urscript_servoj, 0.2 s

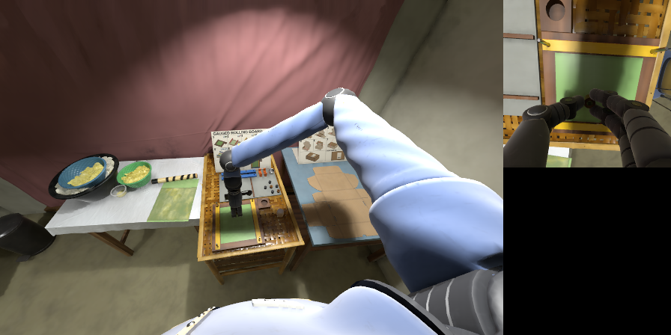R joints 87 18 -119 107 -62 -12 -2, 617 -8 113, 1 0 -100, -100 1 -1, 7, tips 0 -16 176, 15 13 177, -15 15 178. Torso joints 872. Base. Camera 138 -17 935, 69 -11 -72, -16 -99 0
servoj([1.5169, 0.3214, -2.0791, 1.8761, -1.0821, -0.2117, -0.0436])
rq_move(243)
set_thumb([0.000, -0.016, 0.176])
set_index([0.015, 0.013, 0.177])
set_middle([-0.015, 0.015, 0.178])
set_torso([0.872])
set_base([0.000, 0.000, 0.0000])

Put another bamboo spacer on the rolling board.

servoj([1.5027, 0.2612, -2.0737, 1.9214, -1.1013, -0.2405, 0.0588])
rq_move(255)
set_thumb([0.000, -0.011, 0.175])
set_index([0.015, 0.010, 0.176])
set_middle([-0.015, 0.010, 0.177])
set_base([0.000, 0.000, -0.0003])
